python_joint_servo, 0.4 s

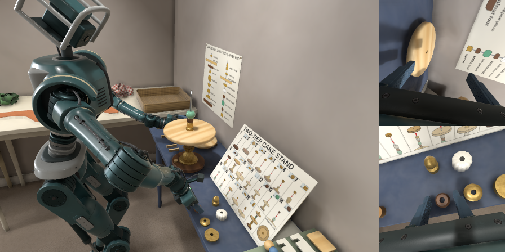R joints 73 59 -120 107 19 -40 -93, 462 -280 28, 56 6 -83, 10 -100 -1, 45. L joints 10 47 -44 99 -55 -25 13, 536 238 102, 96 -21 -19, 19 -3 98, 110. Torso joints 418. Base. Camera 230 -950 735, 24 86 -45, 97 -24 4
right.servo_j([1.278, 1.023, -2.092, 1.873, 0.329, -0.695, -1.623])
right.gripper.move(0.045)
left.servo_j([0.170, 0.815, -0.766, 1.732, -0.963, -0.431, 0.226])
left.gripper.move(0.110)
torso.move(0.418)
base.move(0.000, 0.000, 0.000)

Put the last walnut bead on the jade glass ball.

right.servo_j([1.258, 1.011, -2.087, 1.850, 0.312, -0.685, -1.609])
right.gripper.move(0.018)
left.servo_j([0.169, 0.815, -0.765, 1.732, -0.965, -0.430, 0.227])
